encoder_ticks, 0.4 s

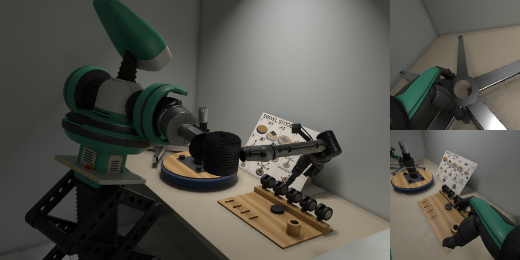R joints 118 112 -101 89 130 -77 -34, 368 -523 243, -13 46 -88, 96 28 1, 84, tips 15 -3 124, 23 96 125, 6 96 125, -10 40 66, -21 38 59. L joints 76 54 -82 54 87 -27 27, 684 444 32, 12 -30 -95, -92 -39 0, 87, tips 16 15 122, 23 -84 125, 7 -91 125, -10 -40 66, -22 -39 60. Torso joints 143. Base. Camera -778 -1106 761, 71 64 -29, 68 -73 5
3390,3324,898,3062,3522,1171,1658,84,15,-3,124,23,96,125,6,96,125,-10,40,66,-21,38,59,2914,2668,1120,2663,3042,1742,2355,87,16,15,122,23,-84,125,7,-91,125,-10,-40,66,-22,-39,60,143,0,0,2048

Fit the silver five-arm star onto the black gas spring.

3389,3322,899,3063,3521,1172,1660,84,15,-4,124,23,96,125,6,96,125,-10,40,66,-21,39,59,2912,2665,1122,2658,3049,1742,2345,58,17,-48,121,22,-58,121,5,-61,118,-10,-40,61,-20,-39,55,143,0,0,2048
